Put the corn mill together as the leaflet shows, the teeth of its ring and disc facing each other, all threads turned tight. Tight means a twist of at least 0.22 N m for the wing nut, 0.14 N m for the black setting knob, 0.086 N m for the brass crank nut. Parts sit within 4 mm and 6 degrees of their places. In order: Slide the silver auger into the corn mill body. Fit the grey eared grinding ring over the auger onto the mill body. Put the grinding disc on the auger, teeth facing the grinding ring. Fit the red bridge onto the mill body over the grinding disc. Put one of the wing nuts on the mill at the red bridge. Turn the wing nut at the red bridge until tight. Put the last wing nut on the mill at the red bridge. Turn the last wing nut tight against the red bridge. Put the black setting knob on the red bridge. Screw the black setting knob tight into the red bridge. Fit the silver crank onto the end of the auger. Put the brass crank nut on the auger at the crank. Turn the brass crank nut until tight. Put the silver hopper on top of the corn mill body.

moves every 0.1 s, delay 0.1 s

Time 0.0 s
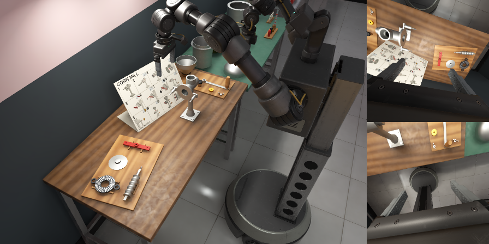C544 R584697581500600500544500590110e616622634 L486676522500600500456500410110e538616486

hold
R500498500 L500498500
R500493500e500493500 L500493500e500493500
R500485500e500485500 L500485500e499485499
R501478500e500478500 L501478500e500478499
R501473499e502476500 L501473499e503476504
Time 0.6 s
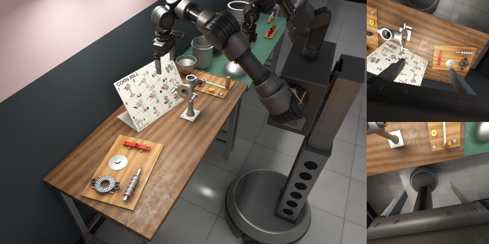C544 R584692581500600500544500590110e617617634 L486670522500600500456500410110e539611486

R501473500e502475499 L500472499e504477505
R500476500e501477500 L500475500e502478503
R500478500e500478500 L500478501e500479501
R499478500e499478500 L500479500e500478500
R500478500e500478500 L500478500e500478500
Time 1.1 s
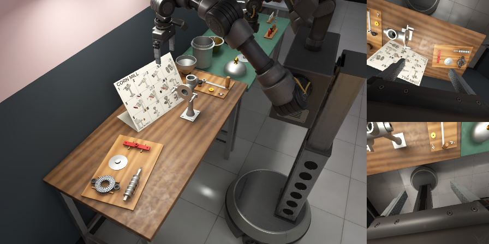C544 R584679581500600500544500590110e617605634 L486658522500600500456500410110e540600487

R500479500e500478500 L500478499e499478499
R501478500e500478500 L500477500e500478500
R500478500e499478500 L500478500e500478499
R500477500e500478500 L500477500e500478500
R500478500e499478500 L500478500e499478499
